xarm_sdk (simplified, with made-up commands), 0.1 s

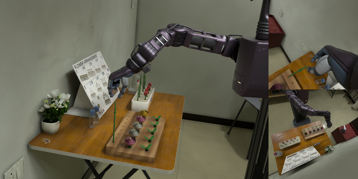R 613 99 245, 8 1 -100, 99 14 8, 9, tips 12 24 104, 13 54 106, 6 37 62, -8 34 56, -18 33 50. Base. Camera 559 1144 616, -1 -95 -31, -100 -1 7
arm.set_servo_cartesian([613.4, 98.9, 244.5, 175.2, 0.3, 98.3])
arm.set_gripper_position(92)
arm.move_thumb(12.3, 24.2, 104.3)
arm.move_index(12.7, 54.5, 105.6)
arm.move_middle(5.6, 36.5, 62.5)
arm.move_ring(-8.2, 33.5, 55.9)
arm.move_little(-17.7, 33.0, 49.7)
base.move(0.0, 0.0, 0.0)

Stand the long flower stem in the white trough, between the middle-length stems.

arm.set_servo_cartesian([613.2, 99.9, 240.0, 175.2, 0.2, 98.3])
arm.set_gripper_position(93)
arm.move_thumb(12.4, 24.0, 104.3)
arm.move_index(12.2, 54.5, 105.6)
arm.move_middle(4.7, 36.9, 61.8)
arm.move_ring(-8.3, 33.4, 55.9)
arm.move_little(-17.5, 33.1, 49.8)
base.move(0.0, -0.1, 0.0)
